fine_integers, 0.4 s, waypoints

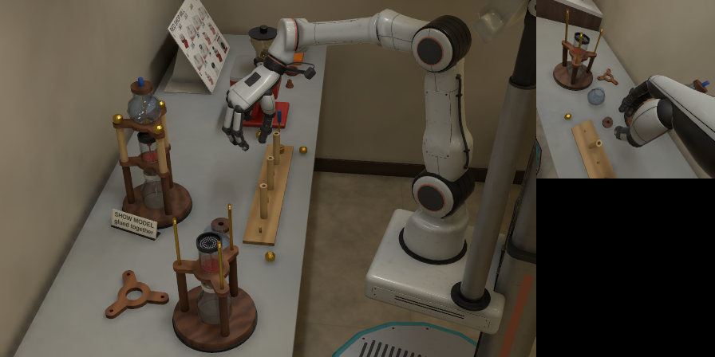R 567 -13 297, -2 3 -100, 64 77 1, 34, tips 22 39 177, 34 94 177, 9 94 178, -14 57 94, -30 55 85. Base. Camera -57 1322 1244, 32 -74 -59, -92 -39 -1
56718,-1251,29683,-10534,-29284,-292,3382,2169,3875,17691,3397,9373,17748,924,9402,17836,-1419,5704,9409,-3009,5504,8453,0,0,0

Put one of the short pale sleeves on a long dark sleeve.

59326,-14749,23978,-10241,-29561,-81,3391,2157,3879,17694,3401,9378,17746,925,9362,17790,-1433,5749,9399,-2959,5512,8459,-9,21,0
